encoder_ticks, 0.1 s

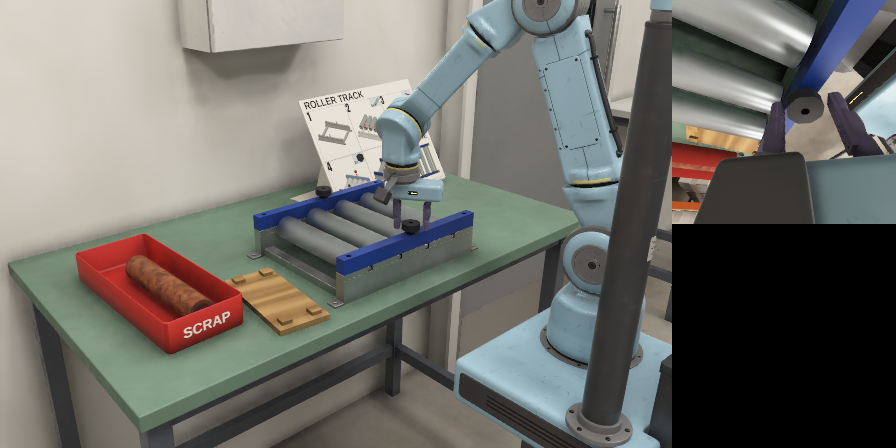R joints -11 14 7 125 -16 47 62, 422 106 111, 0 -1 -100, -81 -58 0, 44. Torso joints 479. Base. Camera -399 951 589, 71 -59 -38, -64 -77 -1
1924,2211,2125,3472,1866,2586,2756,44,479,0,0,2048

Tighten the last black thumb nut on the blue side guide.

1974,2208,2199,3482,1835,2584,2485,44,479,0,0,2048
